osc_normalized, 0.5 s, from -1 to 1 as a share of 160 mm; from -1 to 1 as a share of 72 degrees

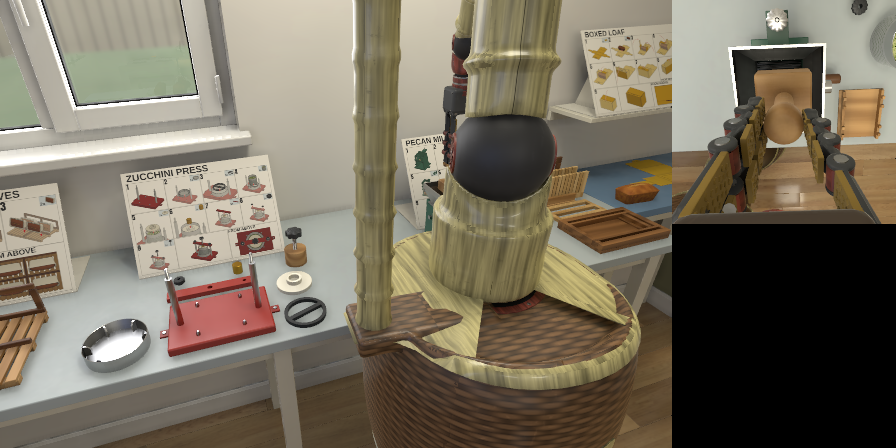R 531 -215 305, 1 0 -100, 8 -100 1, 32. Base. Camera -429 319 690, 86 -18 -48, -22 -97 -4

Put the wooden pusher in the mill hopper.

[0.013, 0.009, -0.008, 0.000, 0.000, 0.000, 0.64, 0.000, 0.000, 0.000]
